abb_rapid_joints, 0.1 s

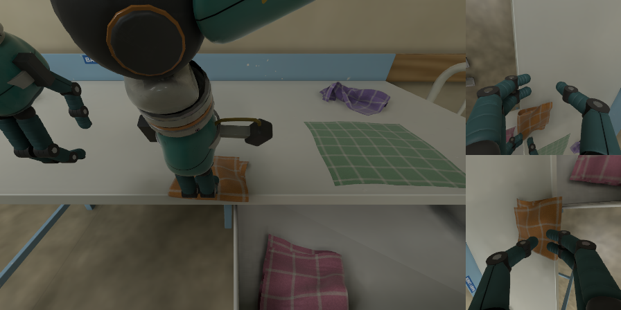R joints 96 22 -97 101 -126 77 112, 447 40 858, 50 -4 -87, -87 3 -50, 12, tips 0 -17 145, 12 12 147, -12 13 146. L joints 104 70 -115 121 -121 49 87, 477 238 902, 43 0 -90, 90 0 43, 40, tips 0 29 146, 12 -28 146, -12 -27 146. Torso joints 484. Base. Head 0 34. Camera 197 0 1058, 83 0 -56, 0 -100 0
T_ROB_R: MoveAbsJ [95.6,21.7,-96.6,101.5,-125.9,77.3,111.9], vmax, fine, tool0;
T_ROB_R: g_MoveTo 12.3;
T_ROB_R: Set_thumb [0.0,-16.9,145.4];
T_ROB_R: Set_index [11.5,12.5,146.7];
T_ROB_R: Set_middle [-11.5,12.5,146.3];
T_ROB_L: MoveAbsJ [104.2,70.1,-114.7,120.7,-121.0,49.3,86.7], vmax, fine, tool0;
T_ROB_L: g_MoveTo 39.7;
T_ROB_L: Set_thumb [0.0,29.2,145.7];
T_ROB_L: Set_index [11.5,-28.1,146.4];
T_ROB_L: Set_middle [-11.5,-27.1,146.2];
Set_torso [484.1];
Set_base [0.0,0.0,0.0];
Set_head [0.1,34.3];

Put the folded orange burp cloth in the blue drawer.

T_ROB_R: MoveAbsJ [95.0,19.6,-98.4,102.1,-130.3,79.5,116.1], vmax, fine, tool0;
T_ROB_R: g_MoveTo 24.7;
T_ROB_R: Set_thumb [0.0,-23.9,145.4];
T_ROB_R: Set_index [11.5,22.5,146.7];
T_ROB_R: Set_middle [-11.5,22.5,146.3];
T_ROB_L: g_MoveTo 39.5;
T_ROB_L: Set_thumb [0.0,28.8,144.9];
T_ROB_L: Set_index [11.5,-27.4,146.3];
T_ROB_L: Set_middle [-11.5,-27.5,146.2];
Set_base [0.2,0.0,0.0];
Set_head [0.1,34.2];
